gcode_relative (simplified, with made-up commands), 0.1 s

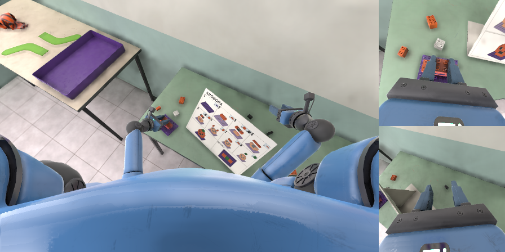R 448 -399 298, 76 6 -65, 8 -100 0, 46. L 501 148 79, 55 -52 -65, -69 -72 0, 30. Base. Camera 90 0 891, 41 0 -91, 0 -100 0

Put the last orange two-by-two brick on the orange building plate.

T2 G91 G1 X0.4 Y-1.0 Z-3.9 A0.0 B0.0 C0.0 S0.1
